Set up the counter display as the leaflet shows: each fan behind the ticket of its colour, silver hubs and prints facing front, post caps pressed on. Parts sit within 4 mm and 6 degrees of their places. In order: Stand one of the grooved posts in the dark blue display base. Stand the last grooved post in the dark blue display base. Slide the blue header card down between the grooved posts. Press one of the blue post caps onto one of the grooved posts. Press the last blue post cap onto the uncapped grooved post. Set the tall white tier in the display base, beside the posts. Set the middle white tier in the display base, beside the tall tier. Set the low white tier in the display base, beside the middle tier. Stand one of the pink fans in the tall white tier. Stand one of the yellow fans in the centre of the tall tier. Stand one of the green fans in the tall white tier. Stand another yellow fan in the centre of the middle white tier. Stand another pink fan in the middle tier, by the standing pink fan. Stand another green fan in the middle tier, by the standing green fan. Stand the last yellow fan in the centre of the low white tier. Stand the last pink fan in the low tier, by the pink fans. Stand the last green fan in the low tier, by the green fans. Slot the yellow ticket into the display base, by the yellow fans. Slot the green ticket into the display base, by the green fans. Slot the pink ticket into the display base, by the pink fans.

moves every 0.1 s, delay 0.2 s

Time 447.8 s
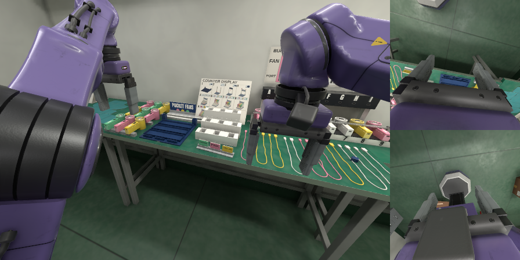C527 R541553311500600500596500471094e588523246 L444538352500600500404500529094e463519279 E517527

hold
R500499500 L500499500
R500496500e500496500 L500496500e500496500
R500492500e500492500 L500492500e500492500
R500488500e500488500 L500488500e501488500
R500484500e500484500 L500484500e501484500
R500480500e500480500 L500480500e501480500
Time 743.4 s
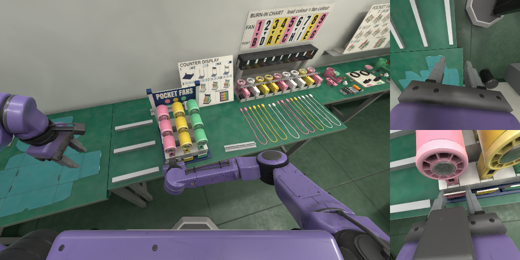C554 R472677329482571568597500526049e563616296 L405613302500600500500500400046e366581231 E500554

R501506500
R500504500
hold
hold
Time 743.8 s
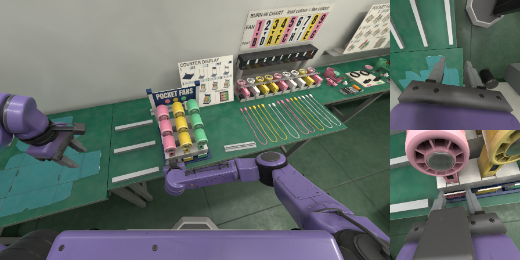C554 R472680329482571568597500526049e562617295 L405613302500600500500500400046e366581231 E500554

hold
R500502500
R500504500
R501506500
R501507500
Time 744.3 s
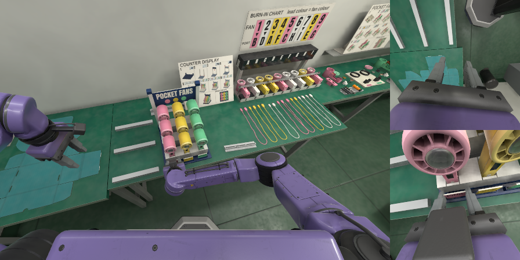C554 R472681329481571568597500526049e562617295 L405613302500600500500500400046e366581231 E500554

hold
hold
hold
hold
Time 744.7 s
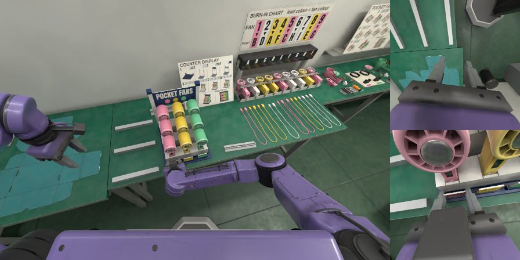C554 R471682329481570569597500526049e562618295 L405612302500600500500500400046e366581231 E500554

hold
hold
R500504500499500499510
R500504500499500499507
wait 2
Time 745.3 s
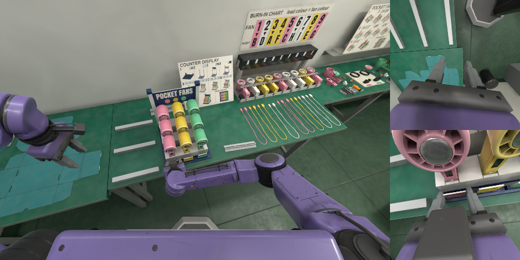C554 R472683329482570569597500526057e562618295 L405613302500600500500500400046e366581231 E500554

R501497499
R502494495e504500499
R504487488
R506479479
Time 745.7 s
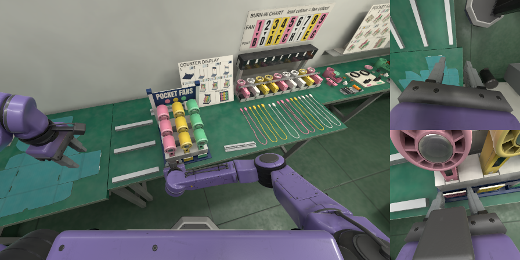C554 R472682328482571568596500526056e562618294 L405613302500600500500500400046e366581231 E500554

R508470470
R510463461e508486510
R512459456500500500500e506484511
R513458454e501482512
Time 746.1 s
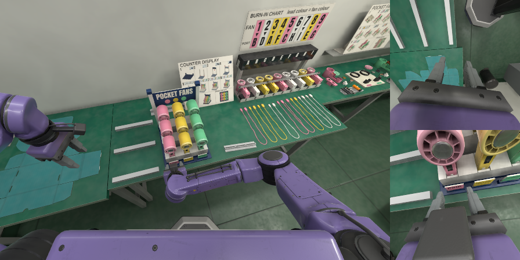C554 R474673319481571568596500527056e565614297 L405613301500600500500500400046e366581231 E500554

R511463459e496482511
R508472469
R505483480
hold
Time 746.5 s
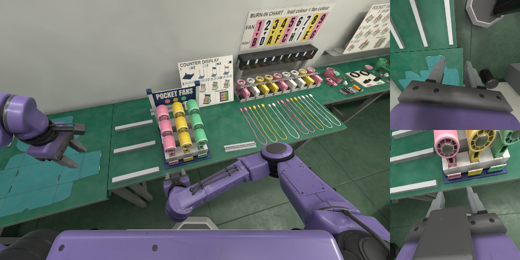C554 R478661306481571568596500527056e566610300 L405613302500600500500500400046e366581231 E500554

hold
hold
hold
R500499500
hold
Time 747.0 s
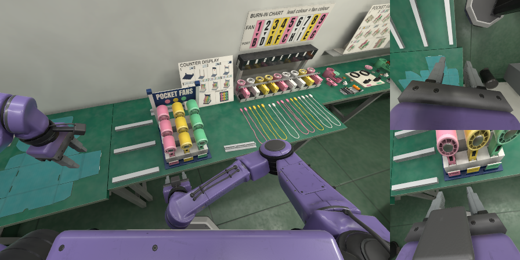C554 R479658302481571568596500526056e564607301 L405613301500600500500500400046e366581231 E500554

hold
hold
hold
hold
hold
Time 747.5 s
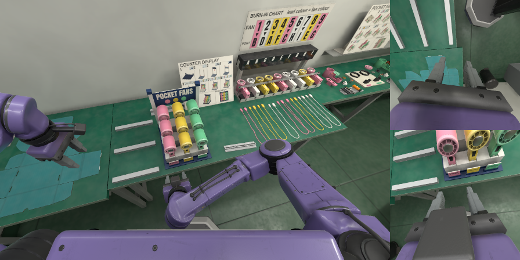C554 R479658302481571568596500526056e564607301 L405613301500600500500500400046e366581231 E500554

hold
hold
hold
hold
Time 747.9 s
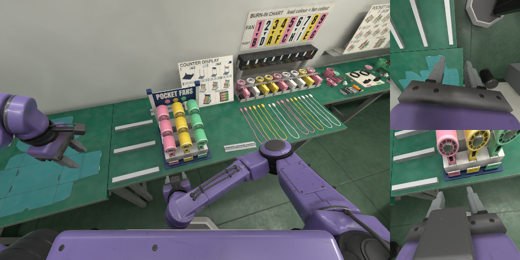C554 R479658302481571568596500526056e564607301 L405613302500600500500500400046e366581231 E500554

done
